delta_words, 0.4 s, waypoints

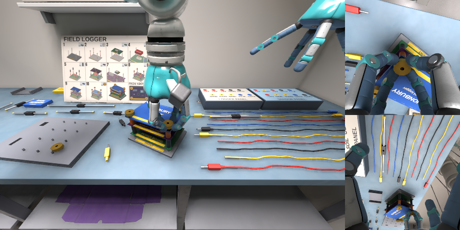R 301 58 307, -15 99 -2, -56 -10 -82, 116, tips 0 -65 123, 96 0 109, 0 65 123, -96 0 109. L -10 162 204, 0 100 0, -54 0 -84, 18, tips 0 16 122, 16 0 122, 0 -16 122, -16 0 122. Base. Head 0 34. Camera 263, 0 57 82, 100 0 0

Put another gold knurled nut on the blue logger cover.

R right 0 close 1i500500500m500500500r500500500 L right 1 down 1 cw 48 open 1t500502500i502500500m500498500r498500500 B500500500
